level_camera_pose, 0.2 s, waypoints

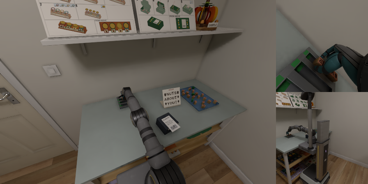R -151 644 730, -5 99 11, -37 -12 92, 16, tips 12 20 104, 14 59 106, 6 37 52. Base. Camera 677, 0 62 79, 100 0 0
R462661433495599511463488592016t500500500i500500500m500500500 B500500500

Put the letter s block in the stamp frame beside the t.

R462656433496599512464487592021t499495500 B500501500
